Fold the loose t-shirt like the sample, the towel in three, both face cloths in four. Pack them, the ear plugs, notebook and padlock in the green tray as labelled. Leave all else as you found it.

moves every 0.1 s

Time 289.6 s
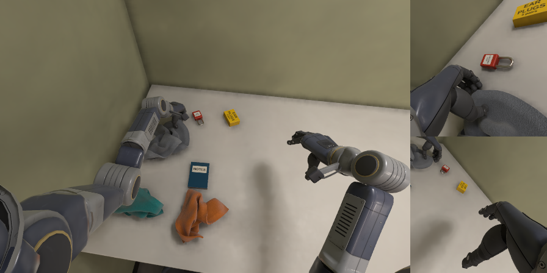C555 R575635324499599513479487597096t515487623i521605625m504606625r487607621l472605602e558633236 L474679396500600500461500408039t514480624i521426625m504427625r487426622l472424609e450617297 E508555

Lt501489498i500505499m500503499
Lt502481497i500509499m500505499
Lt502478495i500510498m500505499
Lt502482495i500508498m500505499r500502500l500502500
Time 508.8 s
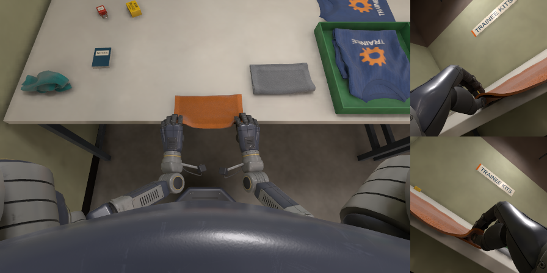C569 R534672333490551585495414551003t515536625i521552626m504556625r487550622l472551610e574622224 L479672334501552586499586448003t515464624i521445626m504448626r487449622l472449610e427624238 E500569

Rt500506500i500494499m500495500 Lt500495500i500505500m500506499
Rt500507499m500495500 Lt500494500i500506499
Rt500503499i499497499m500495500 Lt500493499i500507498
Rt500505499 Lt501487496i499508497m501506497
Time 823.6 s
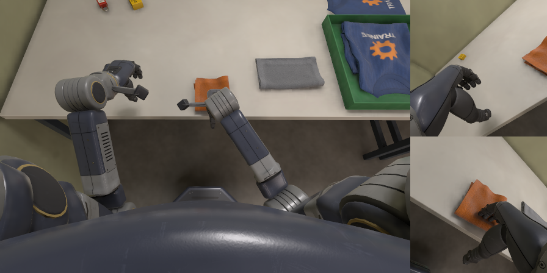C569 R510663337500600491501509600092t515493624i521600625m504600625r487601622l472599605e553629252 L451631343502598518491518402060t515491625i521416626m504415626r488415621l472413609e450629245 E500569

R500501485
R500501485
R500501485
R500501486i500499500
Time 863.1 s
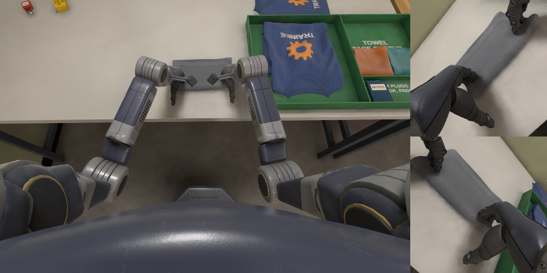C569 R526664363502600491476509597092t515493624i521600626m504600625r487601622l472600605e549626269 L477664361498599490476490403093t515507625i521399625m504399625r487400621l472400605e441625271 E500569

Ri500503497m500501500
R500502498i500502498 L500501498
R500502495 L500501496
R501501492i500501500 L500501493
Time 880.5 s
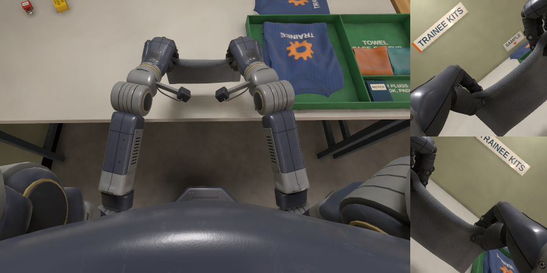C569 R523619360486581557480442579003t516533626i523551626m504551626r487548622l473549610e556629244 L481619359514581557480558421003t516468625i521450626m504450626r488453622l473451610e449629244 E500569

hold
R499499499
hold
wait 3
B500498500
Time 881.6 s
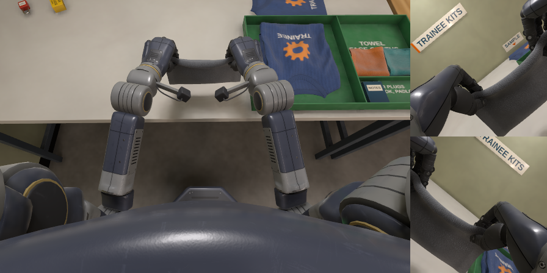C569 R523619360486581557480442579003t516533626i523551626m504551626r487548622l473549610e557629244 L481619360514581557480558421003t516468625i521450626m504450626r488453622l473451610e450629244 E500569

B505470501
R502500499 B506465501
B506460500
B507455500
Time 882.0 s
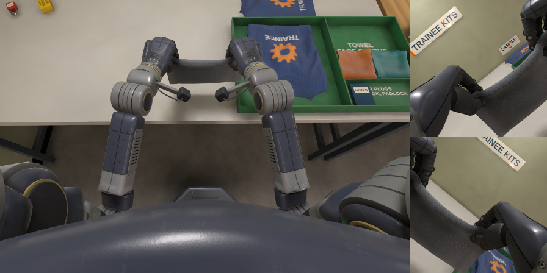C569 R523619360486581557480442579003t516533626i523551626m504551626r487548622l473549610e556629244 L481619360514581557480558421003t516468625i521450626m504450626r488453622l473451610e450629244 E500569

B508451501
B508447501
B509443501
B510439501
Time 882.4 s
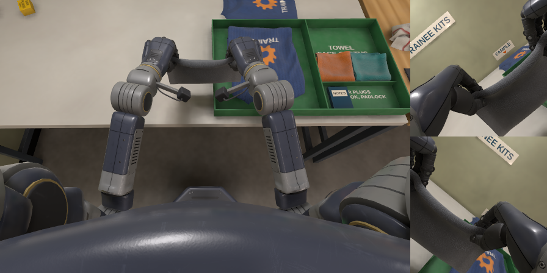C569 R523619360486581557480442579003t516533626i523551626m504551626r487548622l473549610e556629244 L481619360514581557480558421003t516468625i521450626m504450626r488453622l473451610e449629244 E500569

B510436501
B510434501
B511433501
B511431502
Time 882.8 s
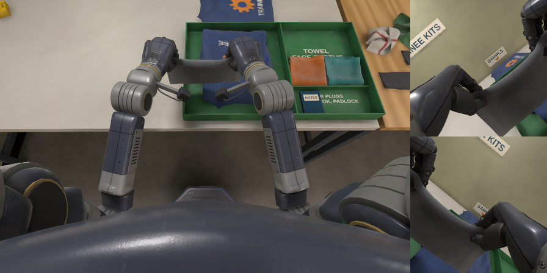C569 R523619360486581557480442579003t516533626i523551626m504551626r487548622l473549610e556629244 L481619360514581557480558421003t516468625i521450626m504450626r488453622l473451610e449629244 E500569

B511429502
B511429501
B511429501
B511429501
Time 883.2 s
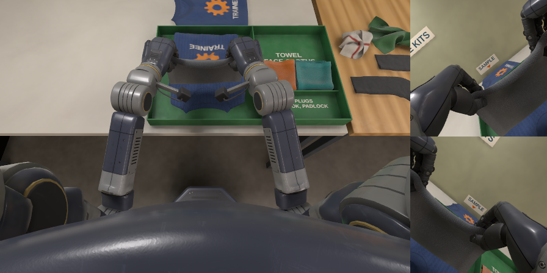C569 R523619360485581557480442579003t516533626i523551626m504551626r487548622l473549610e556629244 L481619359514581557480558421003t516468625i521450626m504450626r488453622l473451610e449629244 E500569

B511430501
B511431501
B511433501
B511435501
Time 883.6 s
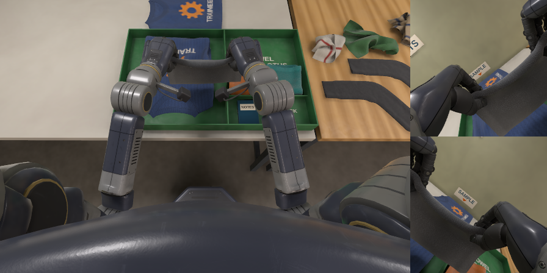C569 R523619360485581557480442579003t516533626i523551626m504551626r487548622l473549610e556629244 L481619359514581557480558421003t516468625i521450626m504450626r488453622l473451610e449629244 E500569

B510438501
B509441501
B508445501
B508449501
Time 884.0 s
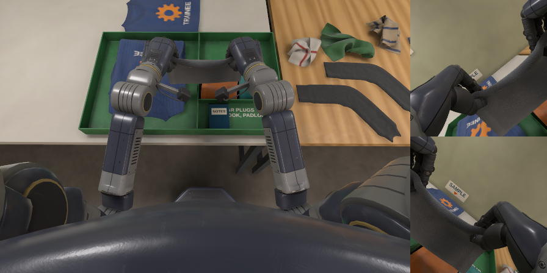C569 R523619359485581557480442579003t516533626i523551626m504551626r487548622l473549610e555629244 L480619359514581557480558421003t516468625i521450626m504450626r488453622l473451610e448629243 E500569

B508453501
B507457501
B506462501
B505467501
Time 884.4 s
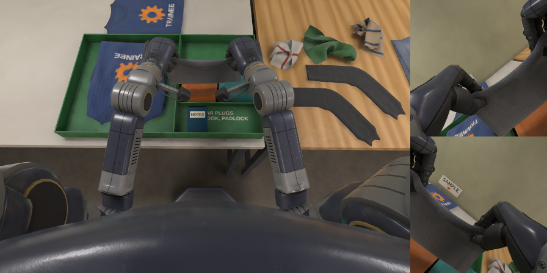C569 R523619359485581557480442579003t516533626i523551626m504551626r487548622l473549610e555629244 L480619359513581557480558421003t516468625i521450626m504450626r488453622l473451610e448629243 E500569

B504472500
B503478500
B503484500
B502490500
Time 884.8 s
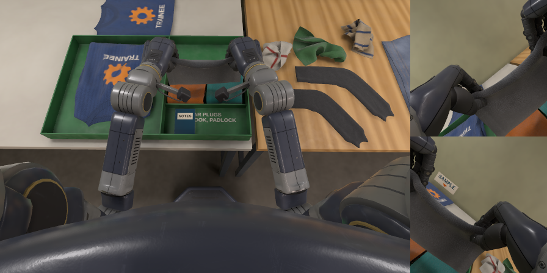C569 R523619360485581557480441579003t516533626i523551626m504551626r487548622l473549610e555629244 L480619359513581557480558421003t516468625i521450626m504450626r488453622l473451610e448629244 E500569

B501495500
hold
hold
hold
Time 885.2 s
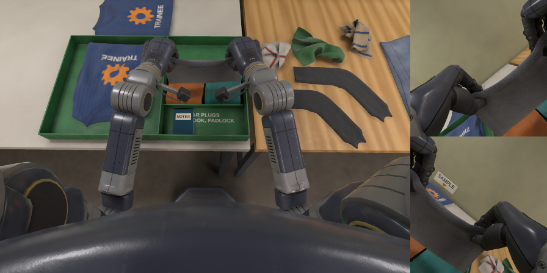C569 R523619360485581557480442579003t516533626i523551626m504551626r487548622l473549610e556629244 L481619359514581557480558421003t516468625i521450626m504450626r488453622l473451610e449629243 E500569

hold
hold
hold
hold
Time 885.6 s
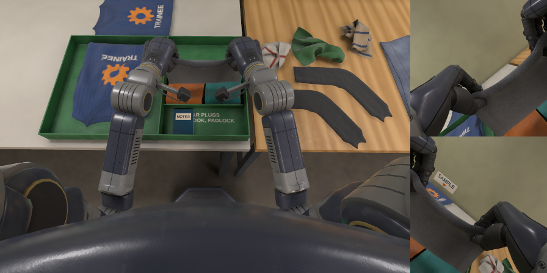C569 R523619360486581557480442579003t516533626i523551626m504551626r487548622l473549610e556629244 L481619359514581557480558421003t516468625i521450626m504450626r488453622l473451610e449629244 E500569

hold
hold
hold
hold
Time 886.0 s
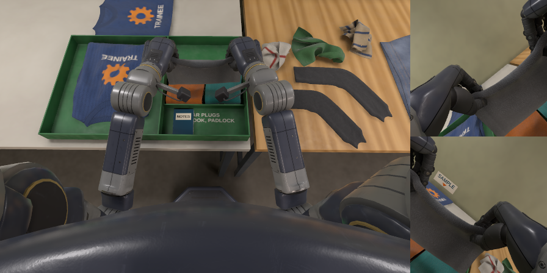C569 R523619360486581557480442579003t516533626i523551626m504551626r487548622l473549610e556629244 L481619359514581557480558421003t516468625i521450626m504450626r488453622l473451610e449629244 E500569

R500499502 L500499503
R501499507 L501499507
R501500512 L501500511
R502500514 L501500515
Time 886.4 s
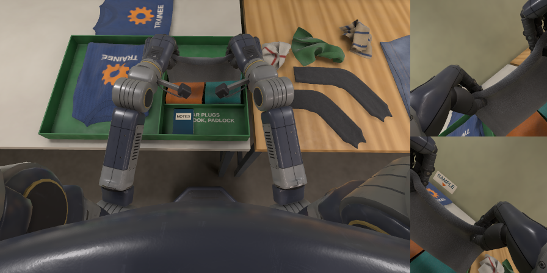C569 R523619363486581557480442579003t516533626i523551626m504551626r487548622l473549610e554629247 L481619363514581557480558421003t516468625i521450626m504450626r488453622l473451610e448629247 E500569

R502500515500501500500 L501500517
R502500515 L501500516500501500500
R502500515 L501500515
R502500515 L501500516
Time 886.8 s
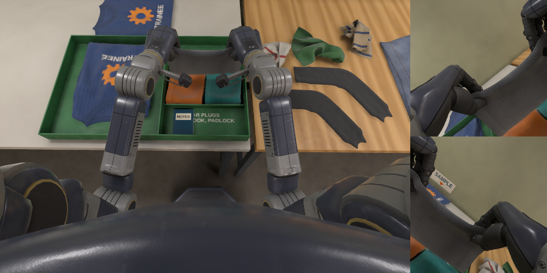C569 R524620370486581557481442579003t516533626i523551626m504551626r487548622l473549610e551629253 L481620370514581556480558421003t516468625i521450626m504450626r488453622l473451610e447629255 E500569

R502500516 L502501516
R501501516501501500500 L501501516
R501501515 L501501516
R501500515 L501500515501501500500
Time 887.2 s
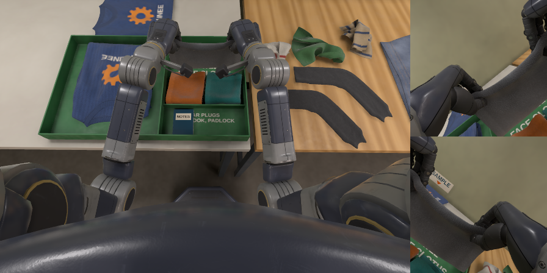C569 R525620377486581557481441579003t516533626i523551626m504551626r487548622l473549610e548628258 L482620378514581556480558421003t516468625i521450626m504450626r488453622l473451610e446628262 E500569

R501501515 L501500515
R501501515 L500501516
R501501515500501500500 L501502516
R501501515 L501501515
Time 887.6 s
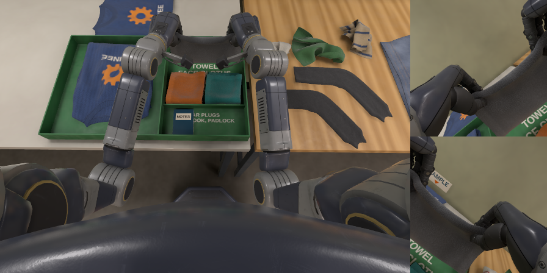C569 R525621385487581557482441579003t516533626i523551626m504551626r487548622l473549610e546626264 L483621385515581557479559422003t516468625i521450626m504450626r488453622l473451610e445626268 E500569

R501501515 L500501515
R500501515 L500501516
R500502516 L500502516
R501502516 L500502516
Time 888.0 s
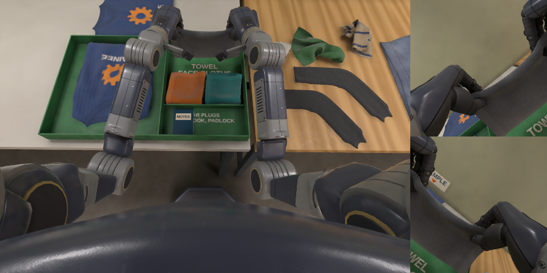C569 R525622392487581557482441579003t516533626i523551626m504551626r487548622l473549610e544624270 L483622393515581557479559422003t516468625i521450626m504450626r488453622l473451610e445624275 E500569

R501502516 L500503516
R500503516 L500503516
R500504517 L500503516
R500504517 L500503516
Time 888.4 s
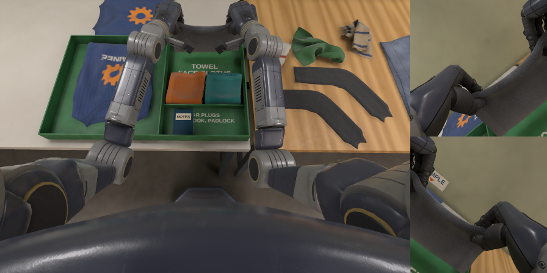C569 R525624400487581557482441579003t516533626i523551626m504551626r487548622l473549610e543622277 L483624401515581557479559422003t516468625i521450626m504450626r488453622l473451610e445621281 E500569

R501504516 L500504516
R501504515 L500505516
R501505514 L501505515
R500506513 L501506513
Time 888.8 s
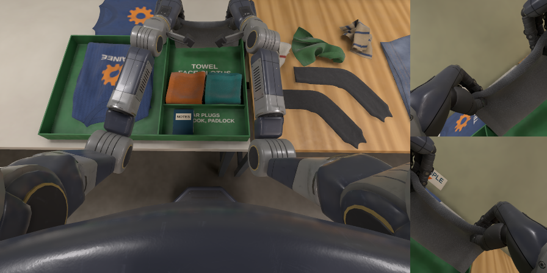C569 R526627407487581557482441579003t516533626i523551626m504551626r487548622l473549610e543619282 L483627408515581557479559422003t516468625i521450626m504450626r488453622l473451610e445618287 E500569

R500506512 L500506512
R500507512 L500507511
R501510510 L500510510
R501513508 L500512509
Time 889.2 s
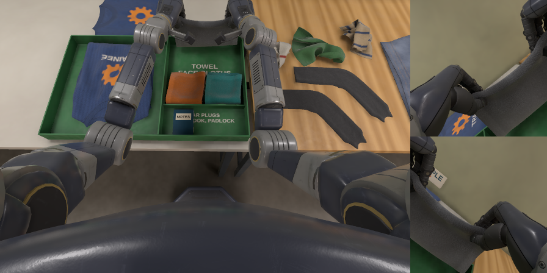C569 R526631413487581557482441579003t516533626i523551626m504551626r487548622l473549610e544617287 L483630414515581557479559422003t516468625i521450626m504450626r488453622l473451610e445615291 E500569

R500513508 L500513508
R500511509 L500512509
R500509511 L501510511
R500506513 L501506513
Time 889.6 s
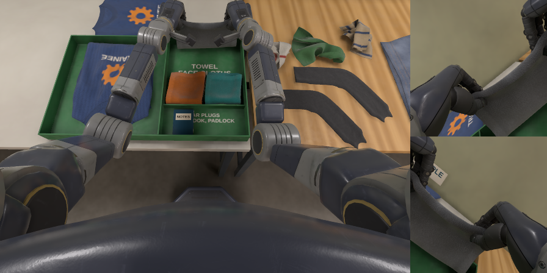C569 R526636418487581557482441579003t516533626i523551626m504551626r487548622l473549610e545614291 L483636419515581557479559422003t516468625i521450626m504450626r488453622l473451610e445612295 E500569

R500504511 L500503511
R501501508 L500501508
R500499504 L500499503
L500499500
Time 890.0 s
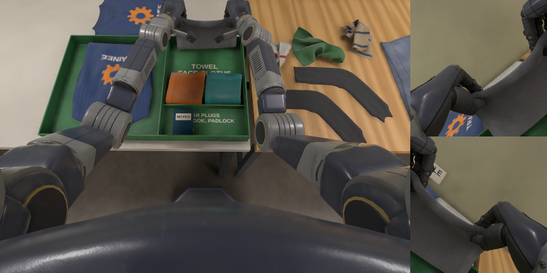C569 R526638422487581557482441579003t516533626i523551626m504551626r487548622l473549610e547611295 L483637423515581557479559422003t516468625i521450626m504450626r488453622l473451610e445609299 E500569

hold
hold
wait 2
R501498498 L500498498
hold
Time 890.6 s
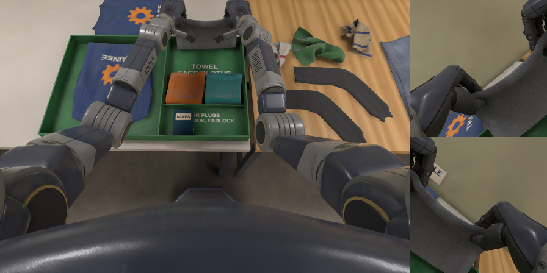C569 R526637422487581557482441579003t516533626i523551626m504551626r487548622l473549610e547611295 L483637423515581557479559422003t516468625i521450626m504450626r488453622l473451610e445609299 E500569

hold
hold
R500499496 L500499496
R500500494 L500500493
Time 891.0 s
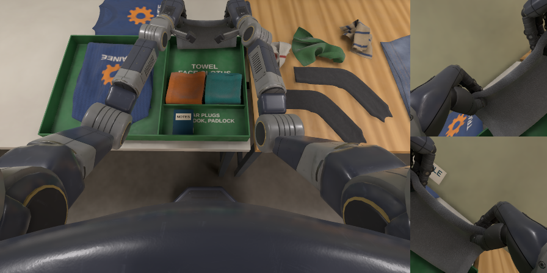C569 R526637421487581557482441579003t516533626i523551626m504551626r487548622l473549610e547612294 L483637422515581557479559422003t516468625i521450626m504450626r488453622l473451610e445609298 E500569

R499500491 L500500491500501499500
R499500489 L500500489
R498501488 L500501488
R499501488 L500501488
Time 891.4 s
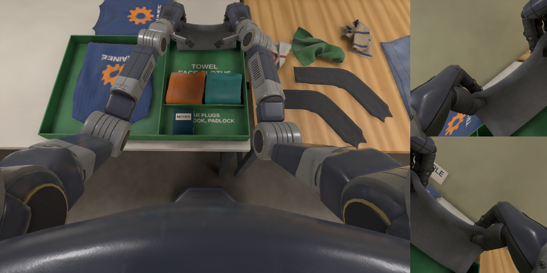C569 R526638417487581557482441579003t516533626i523551626m504551626r487548622l473549610e546614291 L483638418516581557479559422003t516468625i521450626m504450626r488453622l473451610e444612295 E500569

R500500491 L500500491
R500500493 L500500493499500500500
hold
hold
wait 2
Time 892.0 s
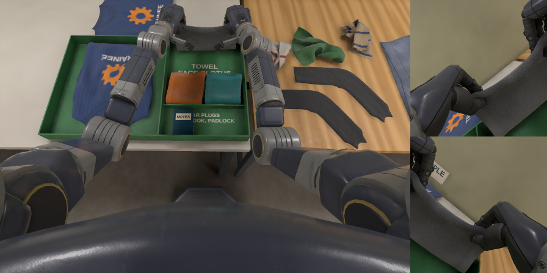C569 R526638415487581557482441579003t516533626i523551626m504551626r487548622l473549610e545616288 L483638416516581556479558422003t516468625i521450626m504450626r488453622l473451610e444614293 E500569

hold
R500501497 L500501497
R500504496 L500504496501500500500
R500506494501500500500 L500506495502499500500
R500507493 L501507493
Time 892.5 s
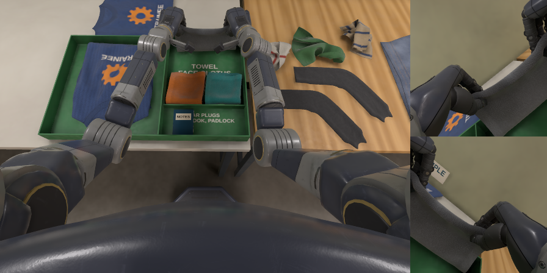C569 R525640414487581558482441579003t516533626i523551626m504551626r487548622l473549610e546617287 L483640415516580557479560422003t516468625i521450626m504450626r488453622l473451610e445615291 E500569

R500506491501500500500 L501506491502500500500
R500504489501500500500 L500504489
R500502488502500500500 L500503488501500500500
R500503488 L500503488
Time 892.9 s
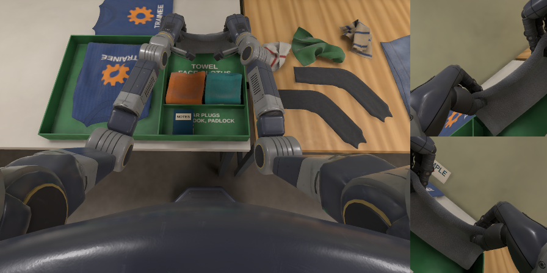C569 R525643410487579559482439577003t516533626i523551626m504551626r487548622l473549610e547620282 L483643411516579559479561424003t516468625i521450626m504450626r488453622l473451610e445618286 E500569

R500504489 L500504489
R500505489 L500504490
R500505490 L500506490
R500505490 L500506490
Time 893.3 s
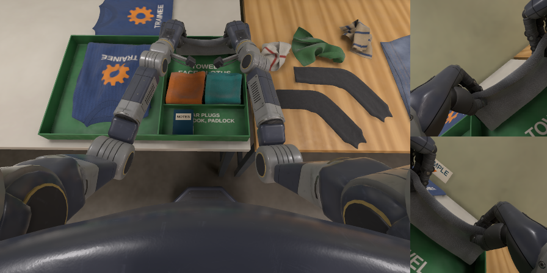C569 R525645406487579560482439577003t516533626i523551626m504551626r487548622l473549610e547622278 L483645407516579559479561424003t516468625i521450626m504450626r488453622l473451610e445621282 E500569

R500506490 L500507490
R500507491 L500506491
R500507492 L500506491
R500507492499500500500 L500507491
